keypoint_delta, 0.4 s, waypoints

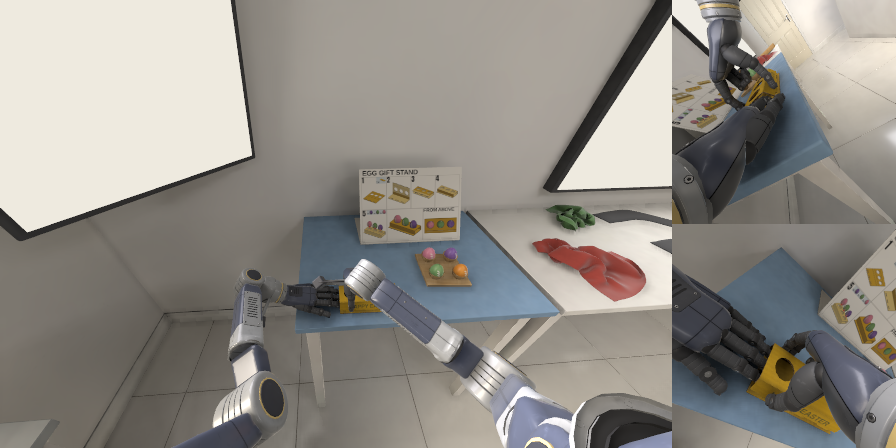R 44 591 427, 0 100 -1, -4 1 100, 72, tips 16 5 125, 24 92 125, 6 92 125, -10 41 66, -22 39 59. L -67 660 406, 32 95 5, -94 32 -10, 29, tips 56 -104 75, 26 -143 96, 5 -153 102, -17 -145 95, -39 -121 88. Camera 1437, 0 59 80, 100 0 0

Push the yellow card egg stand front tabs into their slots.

R499501501499500548503499452t502535494i499482500m500483498r500500497l501500497 L502506500505497499477510496t500500500i501500500m499519517r500501503l499499498
